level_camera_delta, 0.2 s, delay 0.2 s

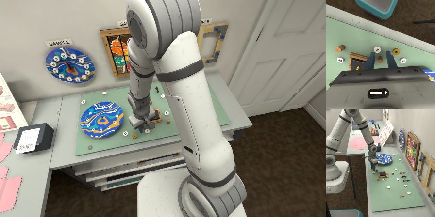R -91 685 391, 0 100 0, -80 0 -60, 33. Base. Head -7 53. Camera 748, 0 80 60, 100 0 0

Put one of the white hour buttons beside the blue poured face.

R509500503500507500500 E500500
